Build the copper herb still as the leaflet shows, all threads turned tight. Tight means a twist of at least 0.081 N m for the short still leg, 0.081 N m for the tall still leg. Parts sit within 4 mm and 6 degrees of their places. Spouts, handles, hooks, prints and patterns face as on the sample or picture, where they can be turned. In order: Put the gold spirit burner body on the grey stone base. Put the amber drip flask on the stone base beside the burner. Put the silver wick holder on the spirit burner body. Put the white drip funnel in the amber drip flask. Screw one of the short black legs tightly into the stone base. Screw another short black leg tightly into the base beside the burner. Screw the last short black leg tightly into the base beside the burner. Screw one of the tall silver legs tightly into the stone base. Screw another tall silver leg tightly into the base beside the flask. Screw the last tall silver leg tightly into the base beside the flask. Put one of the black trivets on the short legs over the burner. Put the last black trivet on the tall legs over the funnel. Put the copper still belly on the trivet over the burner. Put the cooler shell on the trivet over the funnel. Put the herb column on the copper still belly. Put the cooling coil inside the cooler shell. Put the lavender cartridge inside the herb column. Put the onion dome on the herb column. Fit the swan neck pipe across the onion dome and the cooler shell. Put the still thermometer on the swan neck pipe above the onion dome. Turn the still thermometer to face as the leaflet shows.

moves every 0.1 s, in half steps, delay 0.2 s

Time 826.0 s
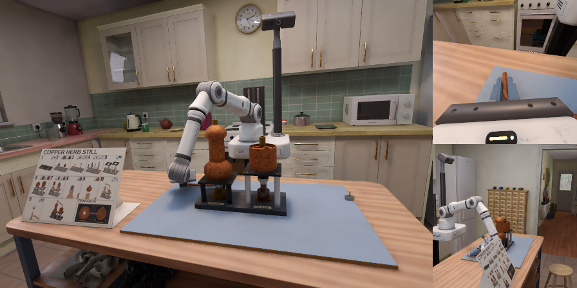C511 R456591500494546588600500507011e493493496

R510386493499496492500
R514386490498494489500
R518390485497492483500
R522394483498492479500
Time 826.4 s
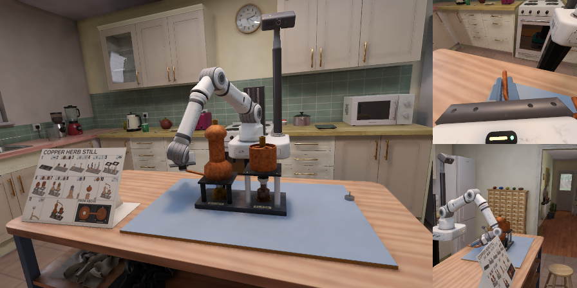C511 R458571499494548588600496509011e497478500

R527400480496488475500
R530408475495486472500
R535414471494484467500
R539418469494482464500
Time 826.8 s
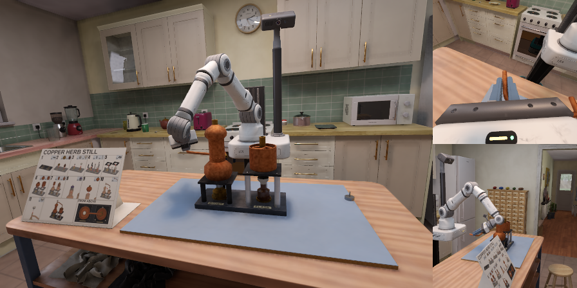C511 R463549495495551586597481517011e504464506

R543424464492478460500
R548428460491474457500
R552436458491472454500
R555442453489468453500
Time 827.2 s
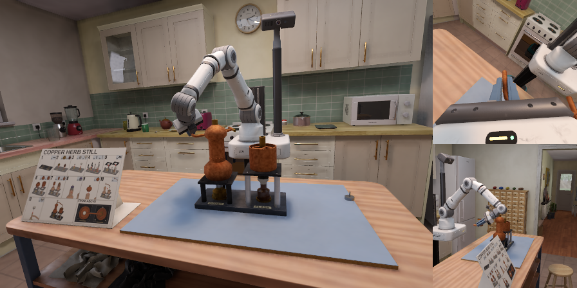C511 R471533488497556583585458532011e511455510

R562448451488464448500
R564452447486462444500
R569458444484458442500
R574462440483454441500
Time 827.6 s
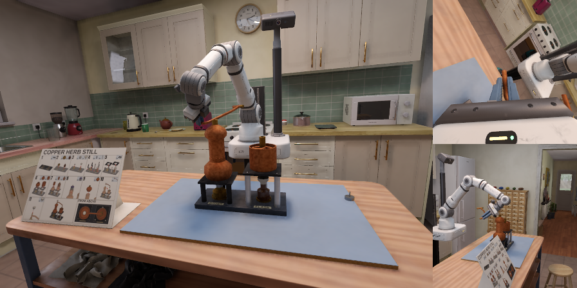C511 R483522478499563577556436553010e518451511

R579468436482448438500
R582474433481444437500
R585482428477438435500
R590486424476434434500
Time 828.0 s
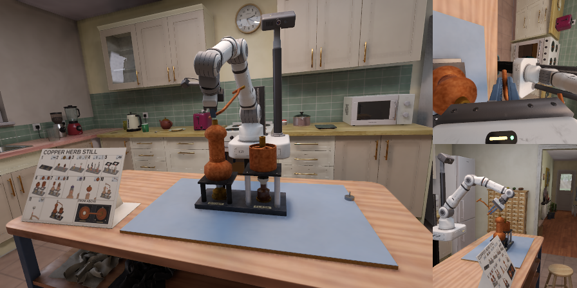C511 R498514466502572569504430572010e525449510

R595490420473428434500
R599496418472424436500
R600502417471420438500
R595512420470422442500
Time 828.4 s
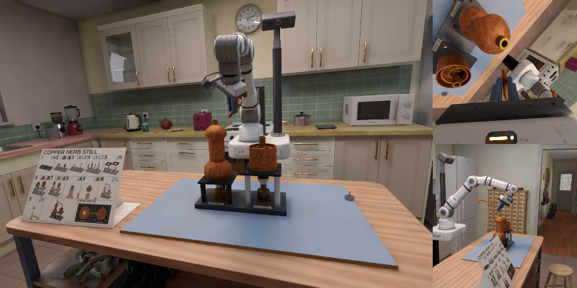C511 R517512450507581558441456568010e532451506

R574532437475438456500
R549550459484458471500
R525554478492480484500
R509546491497492493500
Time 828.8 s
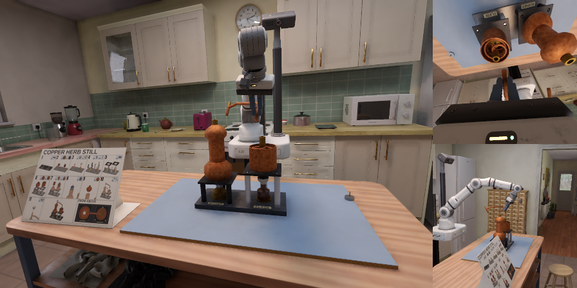C511 R535516435511588547406494533011e538456500

R501528498498498499500
R499514502
hold
hold
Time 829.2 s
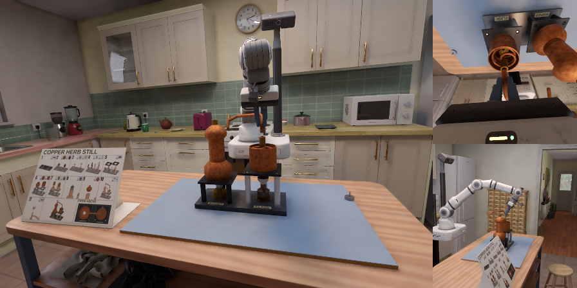C511 R537524433513588546404500527011e539458498

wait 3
R504484501
R510474500
R531490495
R556524490500500503500
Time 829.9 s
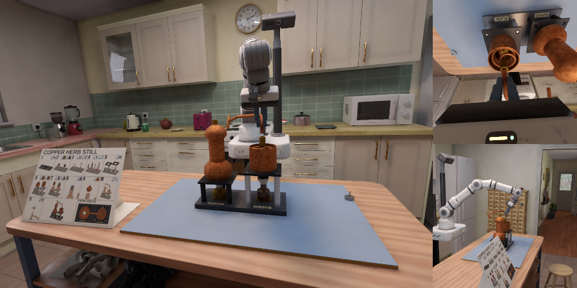C511 R537523433513588545404500527011e539458498

R576560485
R590584483498500503500
R593594482
R595594484498500503500
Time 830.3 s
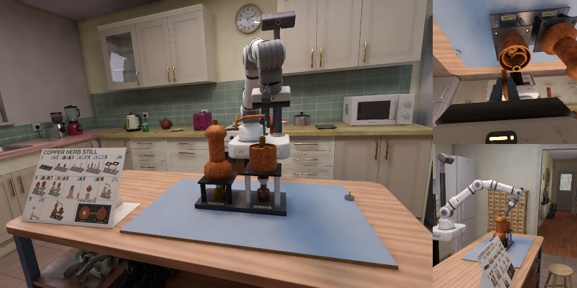C511 R547527431511589545404498527011e544459496

R595594484
R595594484498498503500
R593594482
R593592482498500503500
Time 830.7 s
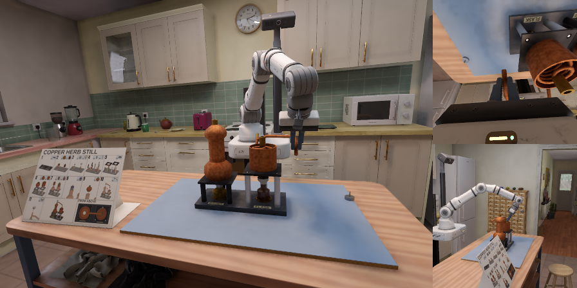C511 R566547428509589544404497527011e554467490

R594594485
R591594486497500500500
R574594489497498500500
R551592490
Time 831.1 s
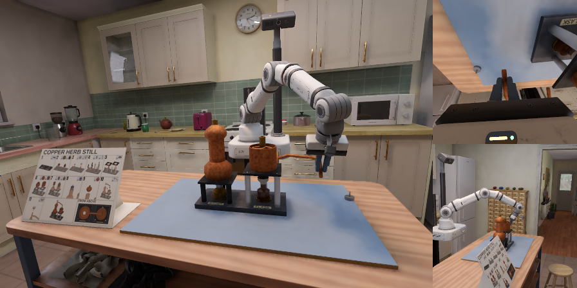C511 R586566424507590543404495526011e565480484

R526576494499500502500
R511554498
R502528501493500510500
R500512503487500518500
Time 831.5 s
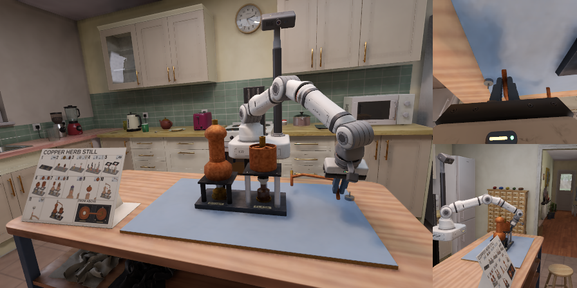C511 R598585422506591542403495525011e572495480

R505506503479500527500
R507510505474500533500
R505512506471500538500
R504514505470500540500
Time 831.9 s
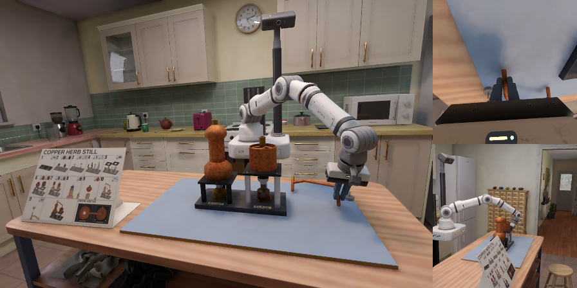C511 R598589422496594534404487526011e575493482

R505510503463502538500
R503508502460504533500
R503504502453504528500
R500506503449504523500
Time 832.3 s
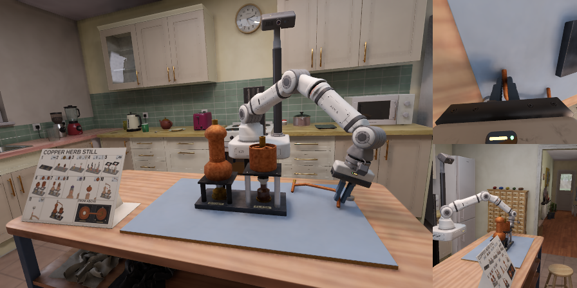C511 R599592423470595512411468532011e585486487

R500504503446504518500
R500502503444502514500
R500500500443500508500
R500500500443498504500
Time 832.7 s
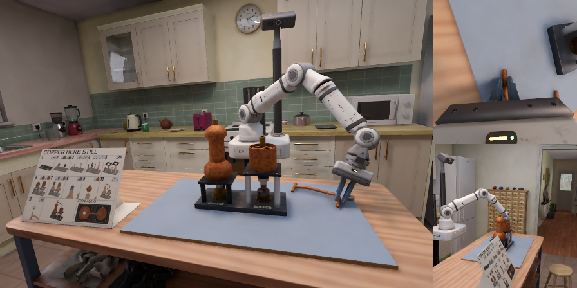C511 R599593424454587481418467546010e592480494

R500500500447496499500
R502500501449496496500
R502500501454496492500
R500498500460496491500
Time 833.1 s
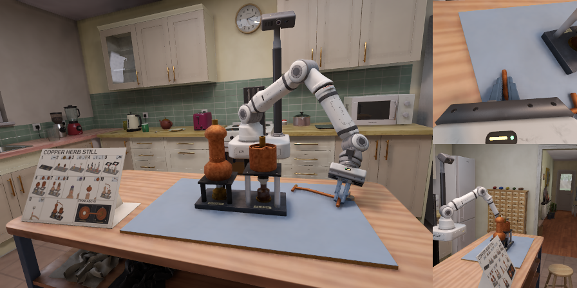C511 R600593424452571449418484554011e597477499

R500498500465496490500
R500496500471496492500
R500496500480496493500
R500496500486498495500
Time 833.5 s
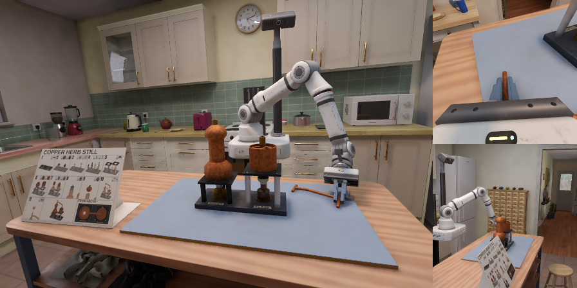C511 R600593424458556429415505553011e599478500

R500498500
hold
hold
hold
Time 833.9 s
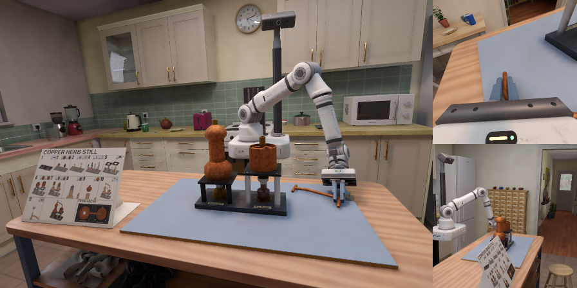C511 R600593424462550422415513551011e600479500

R500498500510500490500
R499496502521500478500
R496492499530500465500
R496492499534500458500
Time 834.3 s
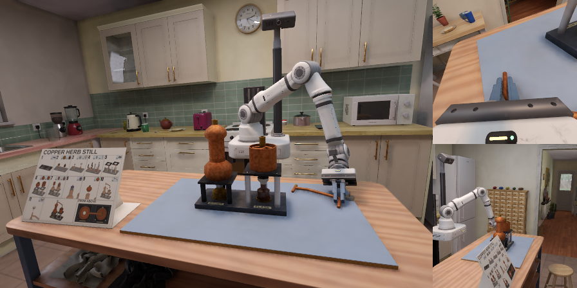C511 R600593424464555424416515551011e599478500

R494490498535500454500
R494490498535500454500
R495490497530498460500
R496494495525498468500
